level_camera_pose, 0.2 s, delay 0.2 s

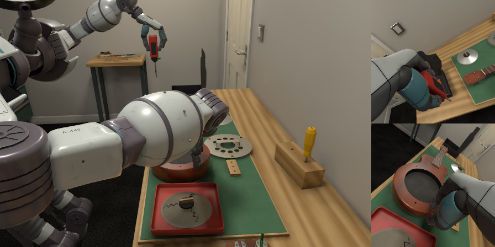R 21 481 741, -1 100 -1, -4 1 100, 7, tips 21 39 153, 24 77 155, 9 56 88. L -167 236 1428, 0 100 -1, -99 0 -14, 36, tips 21 -26 153, 30 -82 155, 6 -83 154. Base. Camera 585, -1 43 90, 100 2 0
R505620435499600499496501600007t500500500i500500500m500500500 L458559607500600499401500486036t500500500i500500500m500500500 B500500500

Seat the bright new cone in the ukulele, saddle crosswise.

R511620459500600500496500600007t500499500i501500500m500500502 L458559607500600499401500486021t502473493i500517495m501510496
